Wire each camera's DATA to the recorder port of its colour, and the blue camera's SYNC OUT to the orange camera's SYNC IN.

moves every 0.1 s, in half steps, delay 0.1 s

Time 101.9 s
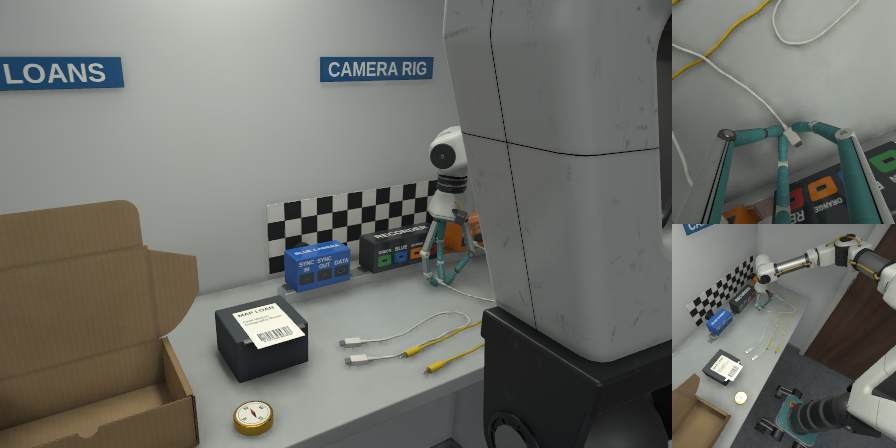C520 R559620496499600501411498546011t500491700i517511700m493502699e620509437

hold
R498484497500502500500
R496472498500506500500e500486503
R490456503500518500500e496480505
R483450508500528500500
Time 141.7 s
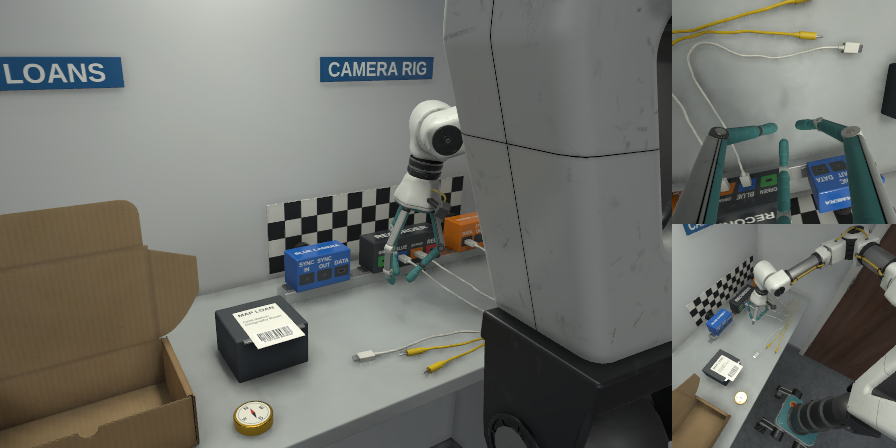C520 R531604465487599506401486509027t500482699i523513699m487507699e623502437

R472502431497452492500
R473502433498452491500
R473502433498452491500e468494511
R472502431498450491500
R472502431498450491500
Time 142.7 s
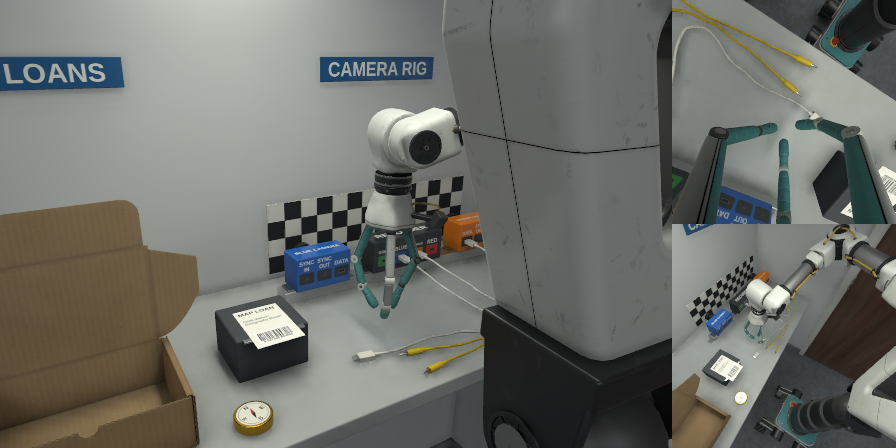C520 R520606438497600499416497446027t500482699i523513699m487507699e607502441

R472522429
R481530447e474520502
R489532468
R495524484
R498512494
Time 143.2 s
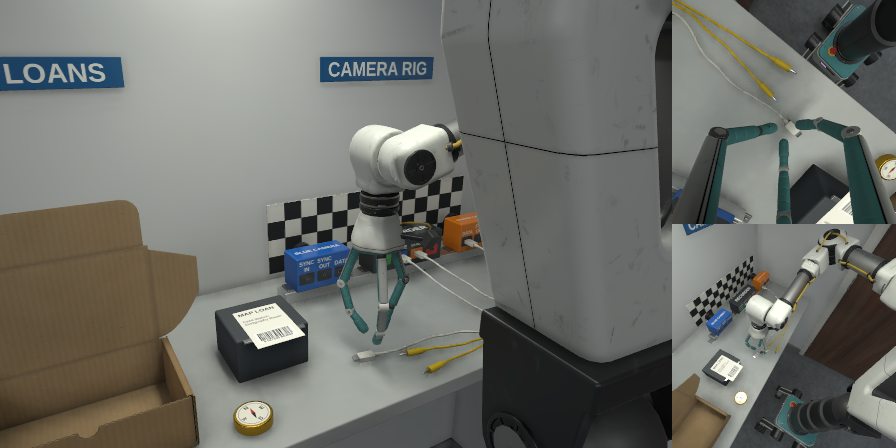C520 R516612429499600499420499441027t500482699i523513699m487507699e601506442

hold
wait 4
R497498500
hold
hold
hold
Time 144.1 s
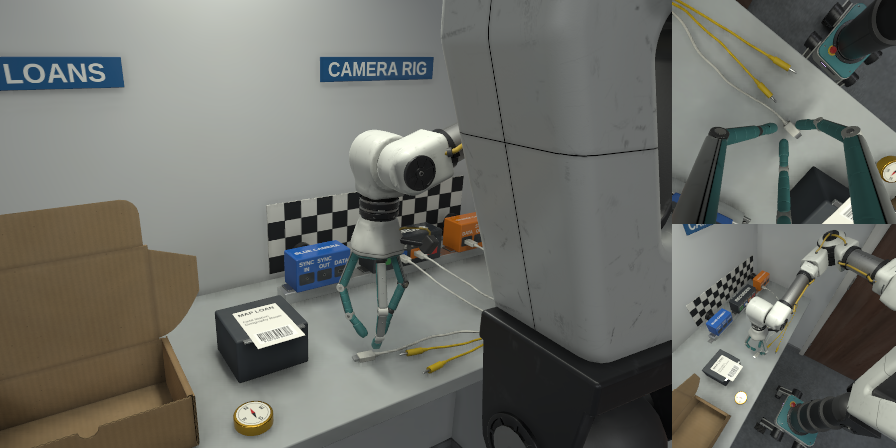C520 R516613429499600499420499441027t500482699i523513699m487507699e601506442

hold
R500508497
R500518497501500502500
R500528497
R499532496501502502500
R499532496
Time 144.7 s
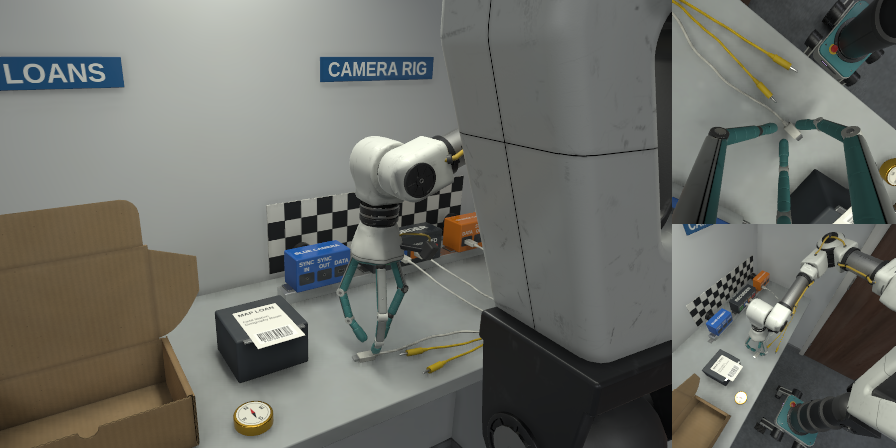C520 R516616429498600499419498441027t500482699i523513699m487507699e601509441

R499526496
R499516498
hold
hold
hold
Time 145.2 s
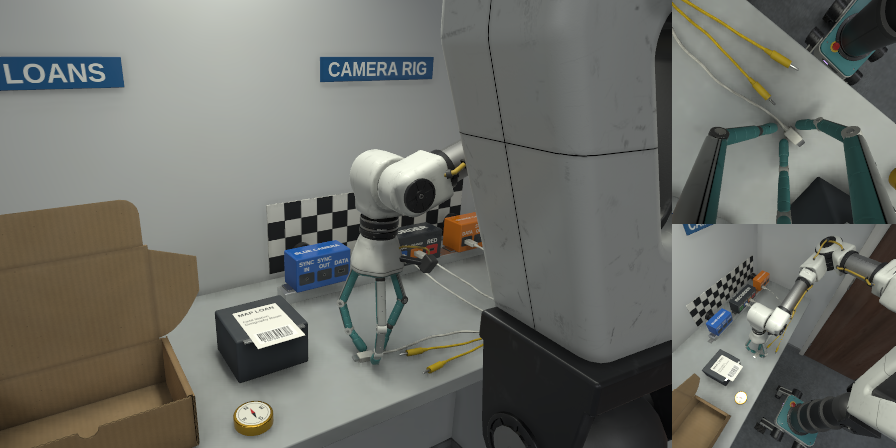C520 R516620429498600500419498441027t500482699i523513699m487507699e600511441

hold
Rt500509500i492496500m508496500
hold
Rt500507500
Ri495497500m504498500
Ri493496499m507498499
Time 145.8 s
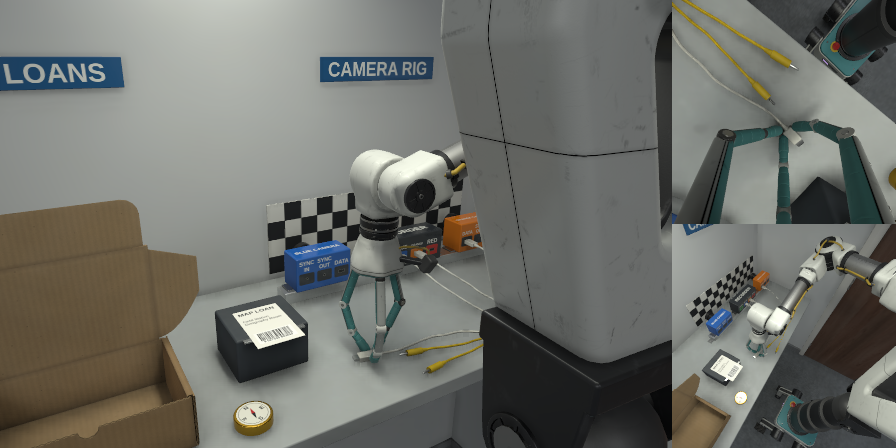C520 R516620429498600500419498441012t500491699i518509700m492503700e600511441

Ri490495498m509497498
Ri488495497m511497497
Rt500501500i486495496m513498496
Ri485496495m514500495
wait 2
R499482498
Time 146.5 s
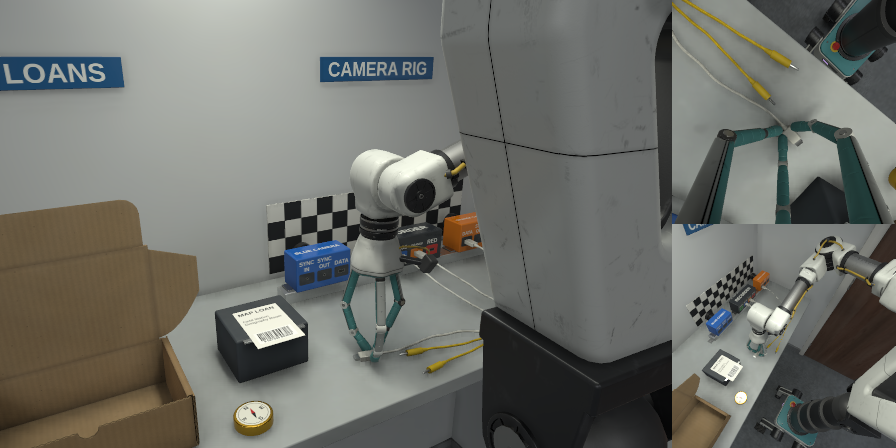C520 R516620429498600500419498441011t500491700i517509700m493502700e600511441

R498466501500502500500
R500454513500514500500
R498454524500528500500
R497460537500538500500e510476503
R497470542500544500500
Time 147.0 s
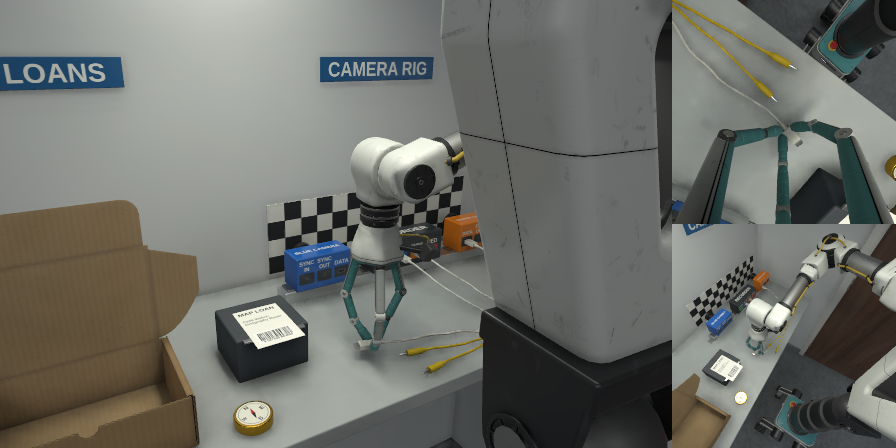C520 R516614431498600500414498448011t500491700i517509700m493502700e602507441

R497480547500548500500
R497486547500548500500
R496488548500548500500
R496490548502548499500
R495490546502548499500
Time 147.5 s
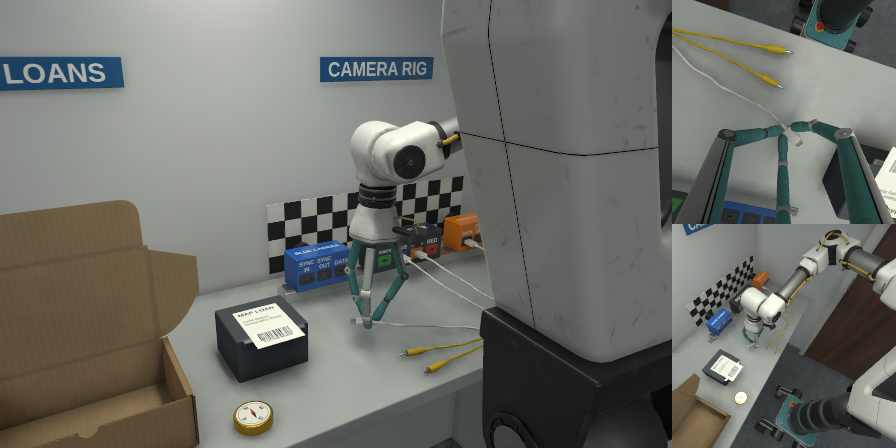C520 R515610441498600500402498478011t500491700i517509700m493502700e603506442

R495490546500548500500
R497490547500548500500
R497490547500548500500
R497490547500548500500
R496492548500548500500e494496502
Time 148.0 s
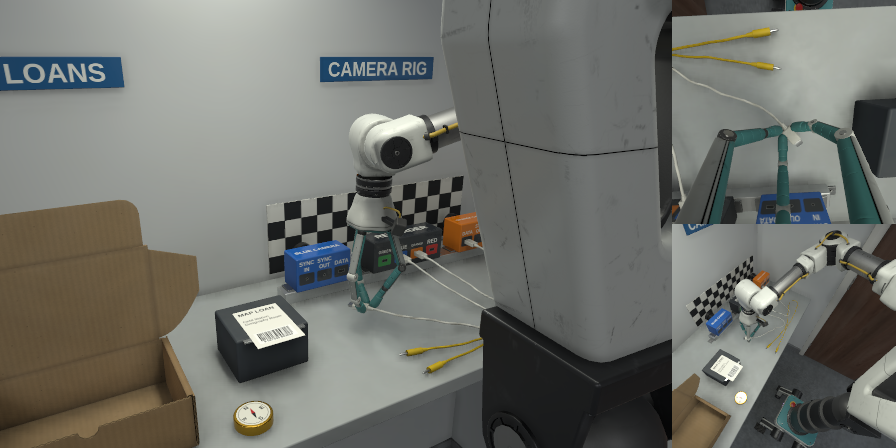C520 R515609451498600501401498511011t500491700i517509700m493502700e603507442

R496490548501548502500
R496490548503550500500
R496490548502548499500
R496490548500548500500
R494492549500548500500
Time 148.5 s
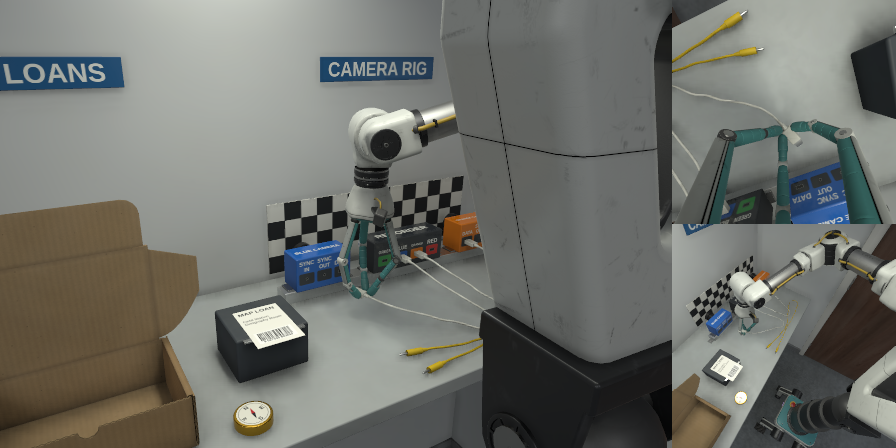C520 R514607461499600502410498543011t500491700i517509700m493502700e601506442

R491494549500548500500
R488498551500540500500
R482502553501532502500
R481506549
R483508538
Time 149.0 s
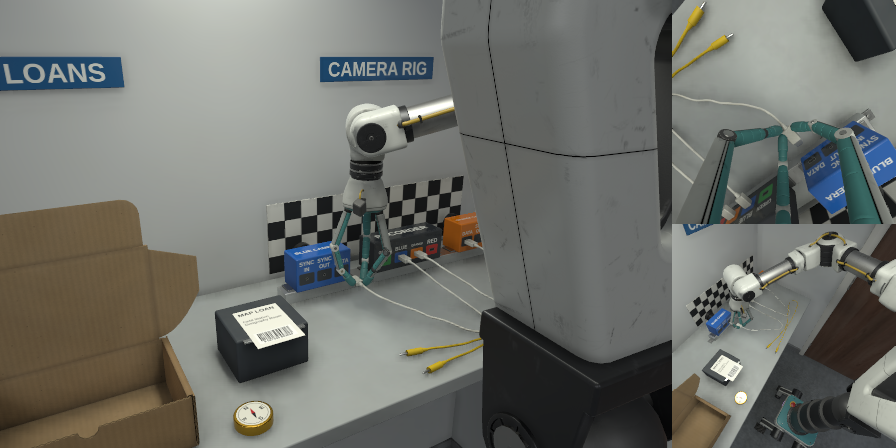C520 R512607472499600501426498567011t500491700i517509700m493502700e596508442

R487506522502504499500e476500501
hold
hold
hold
hold
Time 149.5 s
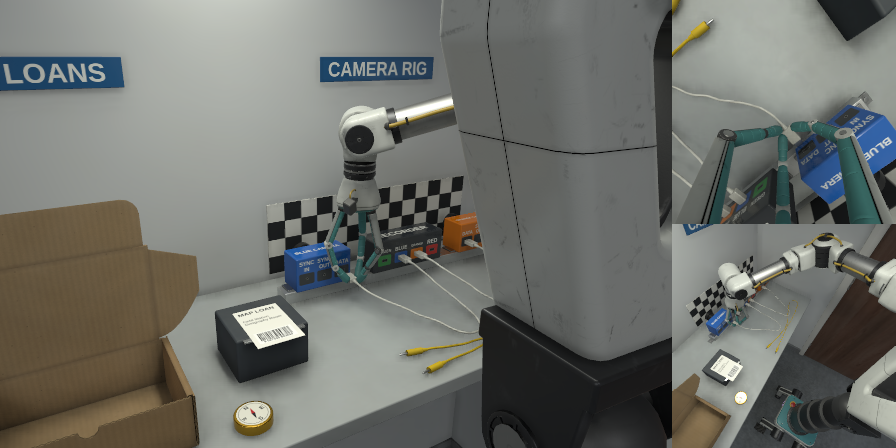C520 R511609476499600502427498569011t500491700i517509700m493502700e593508442

R495496504
R490494507
R487494510
R489496508
R492496509
R494498505
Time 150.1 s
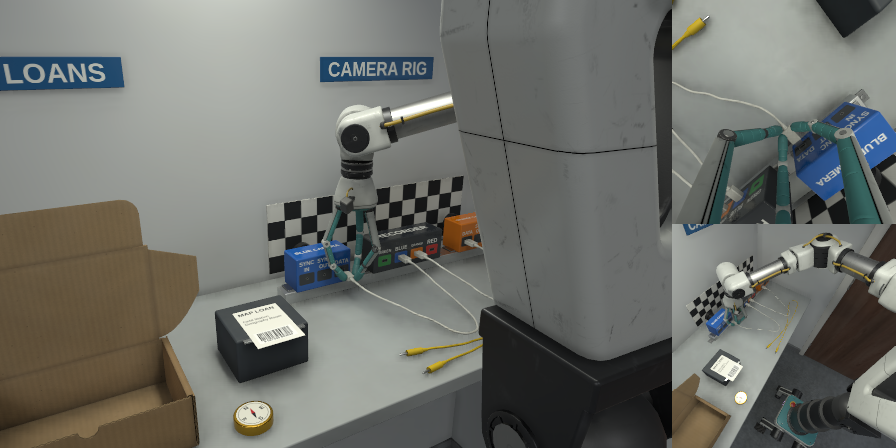C520 R509608478499600502427498569011t500491700i517509700m493502700e591508442

R495498504505500504500
R498498501513500508500
R502498499520500513500
R502500496526500515500
R502500496528500517500
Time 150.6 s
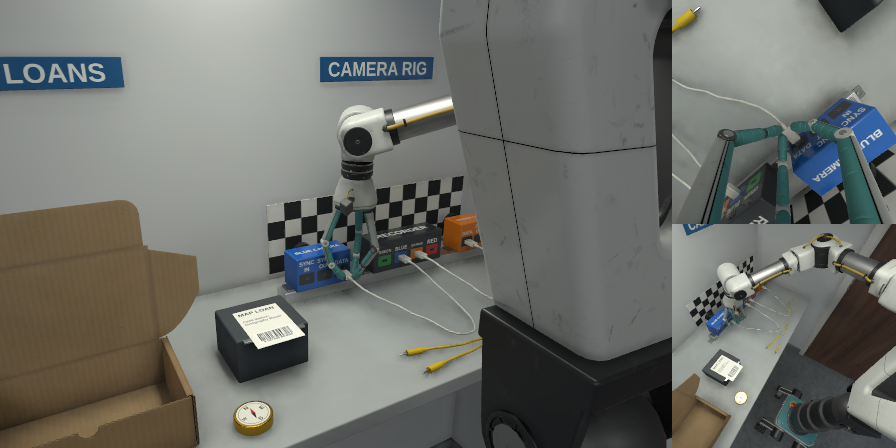C520 R509608479495600509428491568011t500490700i517508700m493502700e596509442

R501500494528500517500
hold
Rt500503499i497503499m503503499
R497496500505500504500t500504499i495504499m504505499
Rt500505499i493505498m506506499
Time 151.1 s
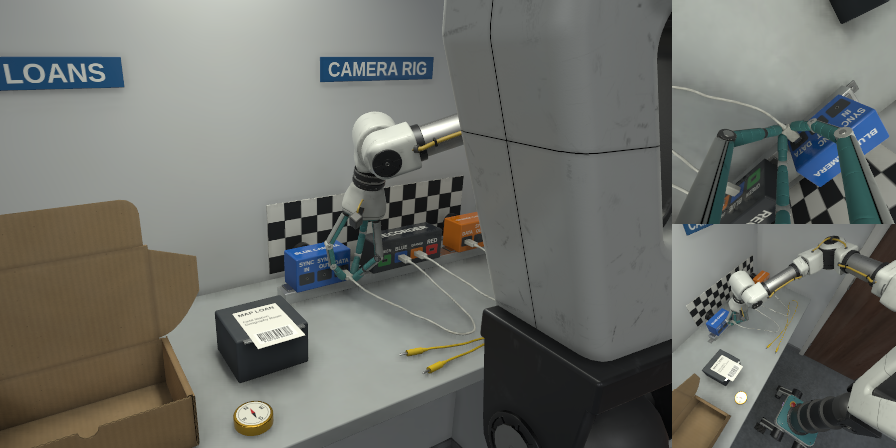C520 R509609479487597522429476566012t500490700i518508700m492502700e602511441

Rt500506498i490504497m508507498
R496496501i488502497m510507497
Ri487498497m511506497
hold
hold
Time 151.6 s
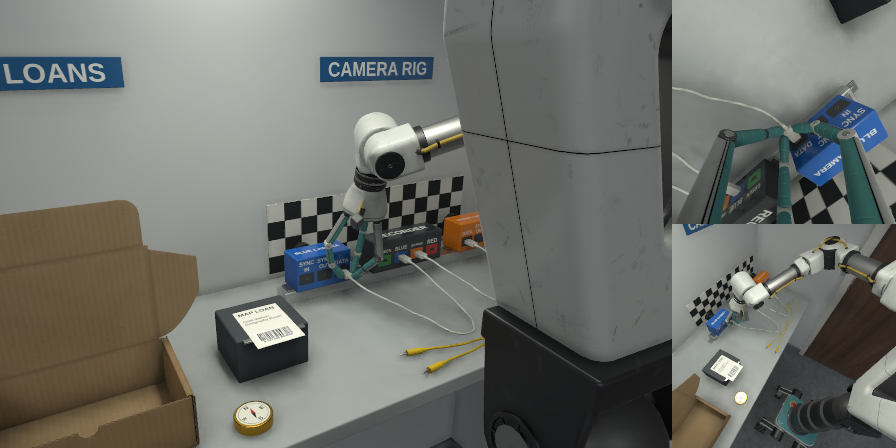C520 R509609479487597522429475566012t500493699i517512700m493505700e603511441

Rt500520493i497493500m503497500
Ri496490500m505496500
Ri494488498m507495499
Rt500518493i491488497m509494498
Ri488490495m511494496
